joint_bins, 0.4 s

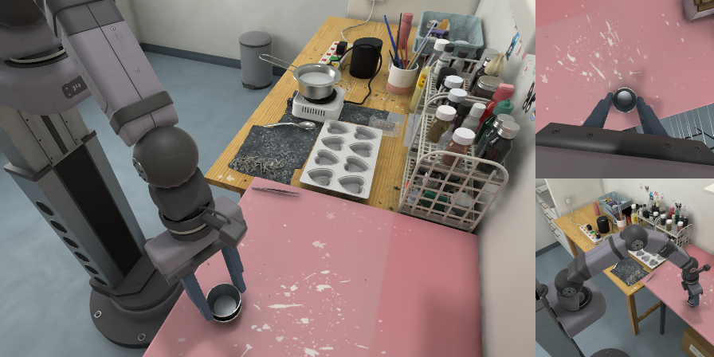R joints 24 57 82 0 30 0, 561 -226 70, 19 -8 -98, -42 -91 0, 56. Torso joints 842. Camera 726 -419 581, -28 65 -71, 92 38 -1

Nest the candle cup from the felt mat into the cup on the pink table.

128 135 125 128 124 128 106 128
